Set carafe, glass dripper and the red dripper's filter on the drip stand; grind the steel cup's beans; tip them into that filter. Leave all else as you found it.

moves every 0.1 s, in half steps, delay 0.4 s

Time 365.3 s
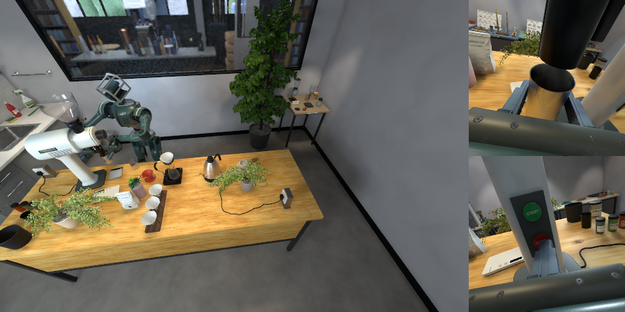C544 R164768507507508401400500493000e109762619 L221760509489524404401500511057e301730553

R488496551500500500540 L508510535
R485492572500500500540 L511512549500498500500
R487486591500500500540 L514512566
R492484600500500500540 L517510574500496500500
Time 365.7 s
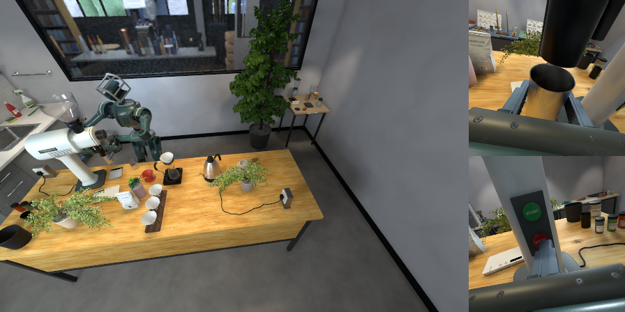C544 R163768509507508401400500493000e109762619 L222761510489524404401500511057e301730553

R493482598500500500532 L525502560501492498500
R494484590 L536494536501486498500
R496488566 L553482500500480500500
R497492540 L565474468500478500500
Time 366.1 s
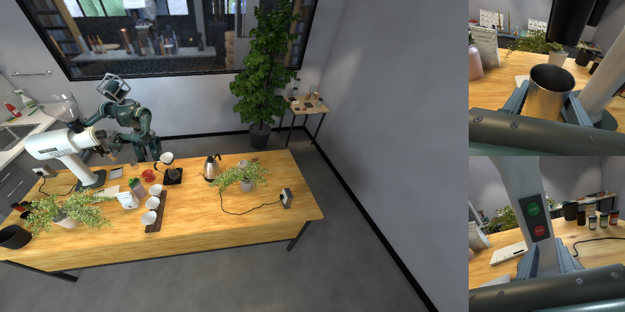C544 R160766526507508401400500493032e102761630 L224763522490524404401499511057e301733553

R499496517 L573468445500480500500e561472526
L575464437500484500500e571466532
L572462434500488500500
L570462433500488500500
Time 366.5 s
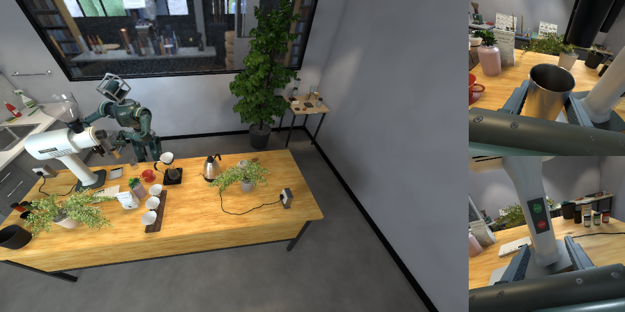C544 R159763543507508401400500493060e096758643 L234761527501525403400500499057e301734553

L569462430499490502500
L566462431499492502500
L562464436498492499500
L553468443498494499500
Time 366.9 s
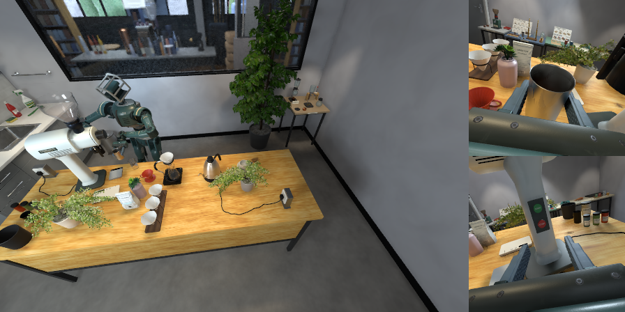C544 R159763544507508401400500493060e095757645 L252752511513525404401500486057e319727562

L537476458500496500500
L522486475
L511492490
L503498497
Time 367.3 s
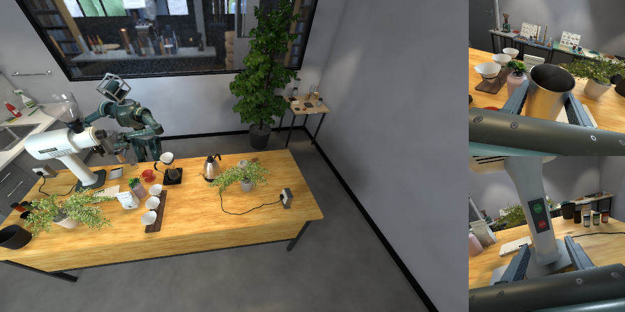C544 R159763544507508401400500493060e095757645 L264745498519525405402500481057e326725568

L500500500
hold
hold
hold
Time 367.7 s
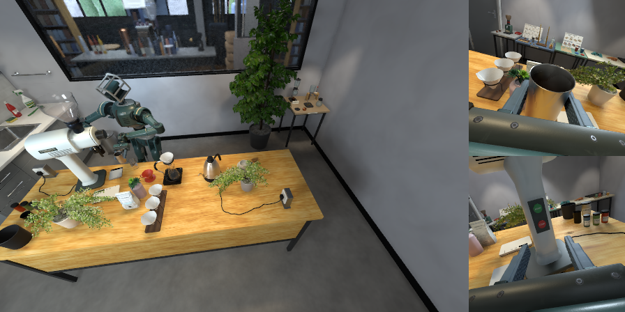C544 R159763544507508401400500493060e095757645 L269742493520525405402500480057e329725570

hold
L497500501
hold
hold
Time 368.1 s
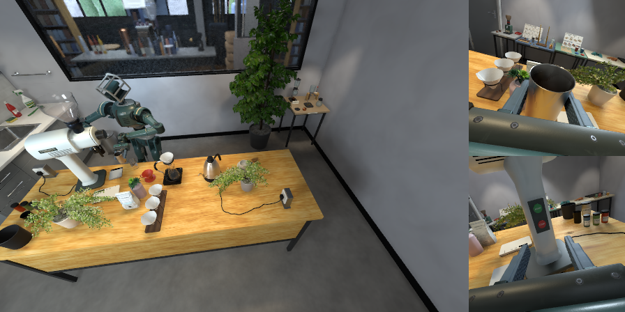C544 R159763544507508401400500493060e095757645 L269743493520525405402500480057e329725570

hold
B498502503
B492508510
B484515521
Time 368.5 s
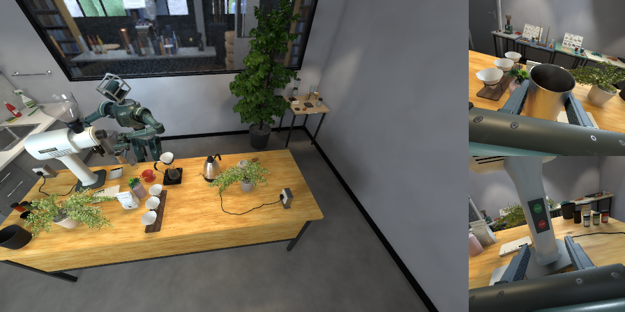C544 R159763544507508401400500493060e095757645 L268743493520525405402500480057e329725570

B477522531
B471527538
B469530541
B469529541
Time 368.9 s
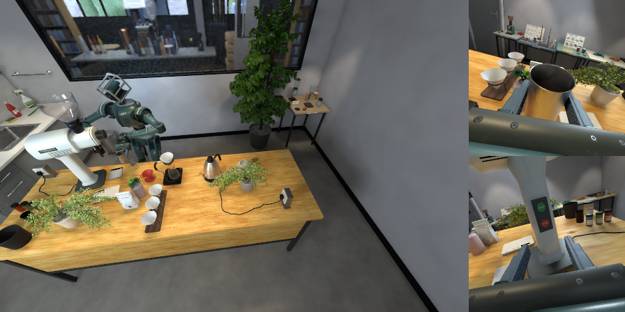C544 R166763544510508401400500490060e100757643 L277743497523525406403500476057e335725576

B472526537
B478520529
B486514519
R496502498 B494506509
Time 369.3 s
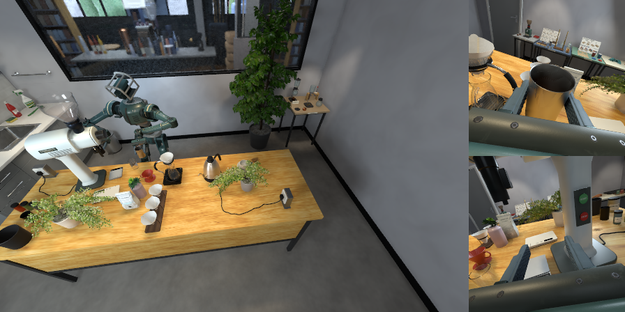C544 R196763548522508403402500478060e117757637 L312743513534525409406499465057e360725599

hold
hold
hold
L502500501500498500500
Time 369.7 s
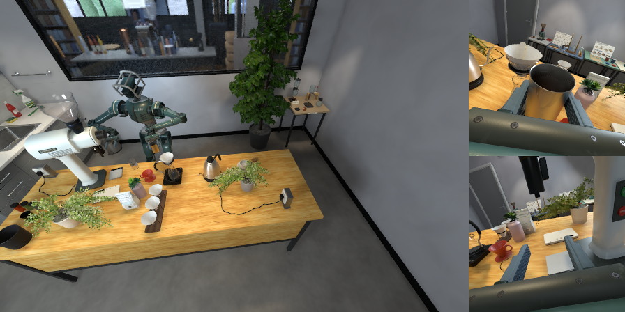C544 R211763551528508404404500472060e127757635 L329743524539525411409499459057e371725612

hold
hold
hold
hold
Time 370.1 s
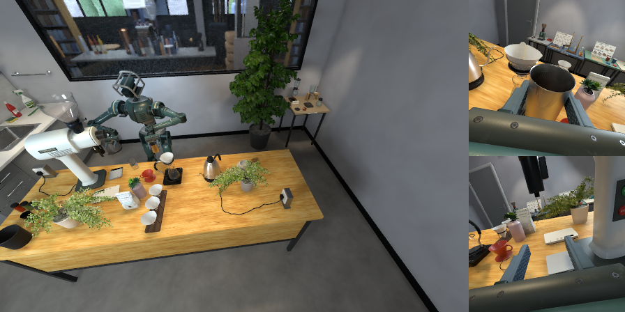C544 R211763551528508404404500472060e127757635 L328743524540525412409500459057e371725612

hold
hold
hold
hold
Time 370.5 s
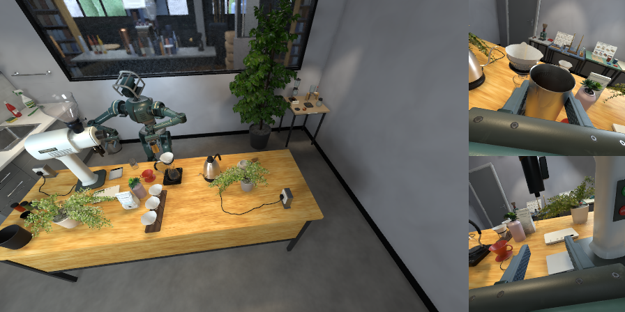C544 R211763551528508404404500472060e127757635 L328743524540525412409500458057e371725612

L499492493499496502500
L499484484496490505500
L499472469494484508500
L502464457491478511500
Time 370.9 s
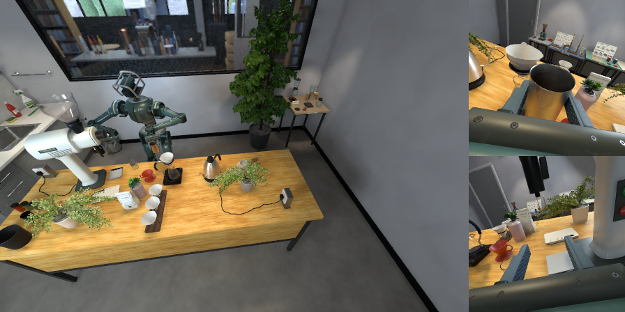C544 R211763551528508404404500472060e127757635 L328743524540525412409500459057e371725612

L512458450487474514500
L521458450484472517500
L534462450479476521500
L545468446475482526500
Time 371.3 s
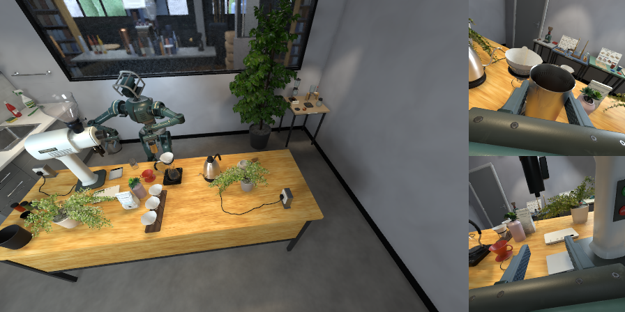C544 R211763551528508404404500472060e127757635 L328737518549524416415492449057e365723605

L552476440469488530500
L553484436467490529500
L550488435467492529500
L543492438468494532500
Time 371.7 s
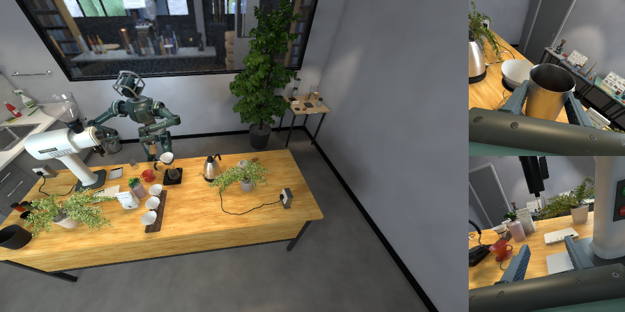C544 R211763551528508404404500472060e127757635 L334730508559521422427475437057e360722599

L533496451465494533500e486508487
L522498466463494534500
L510500483462496535500
L505504494463496538500
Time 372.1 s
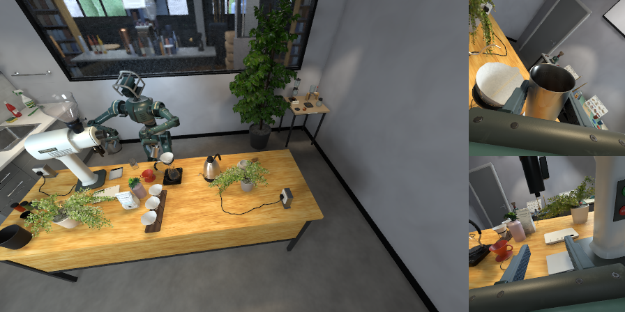C544 R211763551528508404404500472060e127757635 L346727492561516422443441443057e356725596

L506502501464494536500
L505502502465494534500
L505500504467496533500
L506500505469498534500
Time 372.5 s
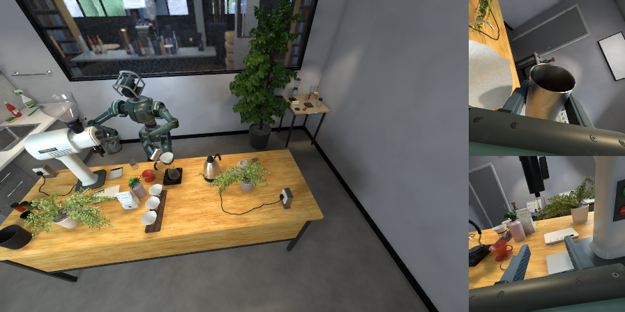C544 R211763551528508404404500472060e127757635 L349727487561511421465415461057e355729595

L509498504470498532500
L507500503471498531500
L506498505471498531500
L506500507473498530500
